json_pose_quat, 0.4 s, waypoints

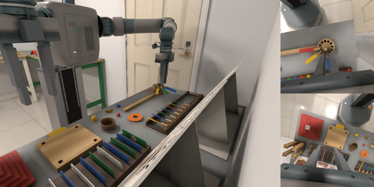R 443 -420 213, 0 0 -100, 0 100 0, 50. L 520 209 83, 0 0 -100, 19 98 0, 14. Base. Camera 809 -586 356, -45 81 -39, 87 49 2
{"right": {"position": [0.443, -0.420, 0.213], "rotation": [0.001, 0.001, 1.000, 0.000], "gripper": 0.050}, "left": {"position": [0.520, 0.209, 0.083], "rotation": [0.002, -0.094, -0.996, -0.002], "gripper": 0.014}, "base": [0.000, 0.000, 0.000]}

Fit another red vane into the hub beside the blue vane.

{"right": {"position": [0.443, -0.421, 0.213], "rotation": [-0.001, 0.000, 1.000, 0.000]}, "left": {"position": [0.580, 0.225, 0.127], "rotation": [0.002, -0.092, -0.996, -0.002], "gripper": 0.017}}
